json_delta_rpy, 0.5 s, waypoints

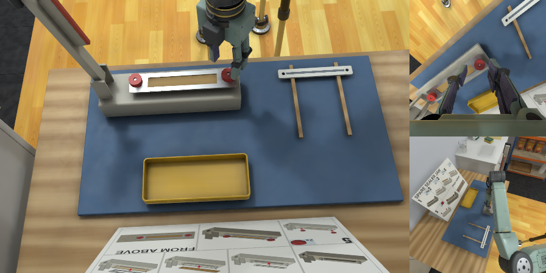R 667 -180 940, 0 0 -100, 70 72 0, 44. Camera 1113 -260 1580, -42 2 -91, 16 98 -6

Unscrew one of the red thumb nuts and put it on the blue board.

{"arm": {"position": {"x": 5.3, "y": 1.5, "z": -36.2}, "rotation": {"roll": -0.1, "pitch": 0.0, "yaw": -1.2}}}
